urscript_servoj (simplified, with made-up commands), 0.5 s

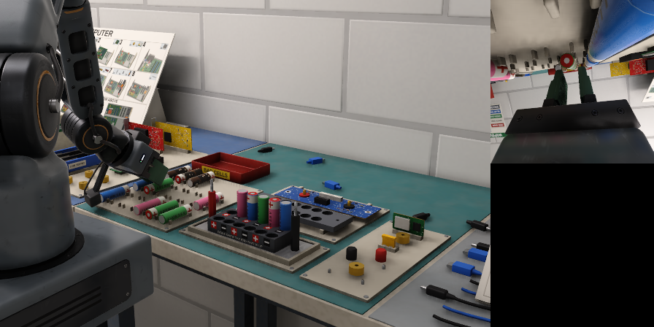R joints -37 46 116 55 -39 161, 518 220 844, 78 -6 -62, 8 100 0, 22. Torso joints 515. Base. Camera -319 -603 1213, 78 56 -29, 58 -81 -1
servoj([-0.6384, 0.8036, 2.0230, 0.9525, -0.6831, 2.8142])
rq_move(195)
set_torso([0.515])
set_base([0.000, 0.000, 0.0000])

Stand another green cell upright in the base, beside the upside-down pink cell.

servoj([-0.6380, 0.8475, 2.0034, 0.9283, -0.6985, 2.8454])
rq_move(255)
set_base([0.000, 0.000, -0.0002])
